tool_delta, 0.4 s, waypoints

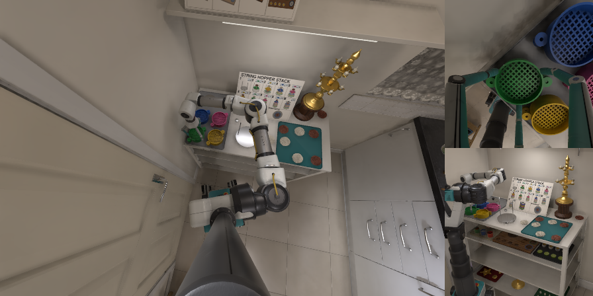R -189 971 452, 0 100 0, 99 0 17, 104, tips 0 -57 199, 51 29 200, -52 30 200. Base. Camera 1014, 0 94 33, 100 0 0

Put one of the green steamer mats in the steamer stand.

R498507430500501500485t500523498i466480495m533480495 B500501500
